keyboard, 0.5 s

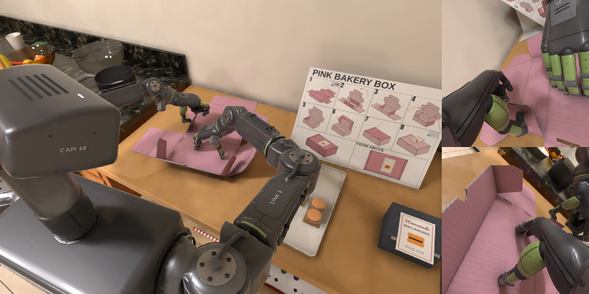R -91 699 704, -2 100 2, -86 -3 50, 96, tips 15 -10 123, 21 104 125, 4 104 125, -13 106 122, -28 104 102. L -138 659 853, 21 98 6, -95 22 -21, 31, tips 18 -15 107, 16 -78 107, 7 -44 74, -10 -40 66, -21 -39 60. Base. Camera 714, -5 69 72, 100 7 0

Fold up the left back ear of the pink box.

R> x1 thumb 2 0 1 middle 0 3 -1 L> d25 f31 s9 i1 l3 thumb -2 0 1
